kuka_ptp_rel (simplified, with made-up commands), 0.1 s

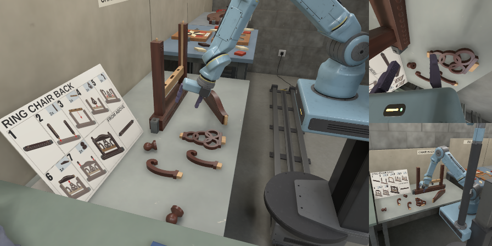R joints -22 47 -2 111 -46 3 -46, 573 181 108, 34 6 -94, -88 -35 -34, 69. Torso joints 514. Base. Camera 386 1045 573, 22 -82 -53, -96 -27 1

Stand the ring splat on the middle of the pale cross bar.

PTP_REL {A1 -1.37, A2 0.72, A3 -0.72, A4 -0.08, A5 -4.36, A6 -0.47, A7 -4.38}
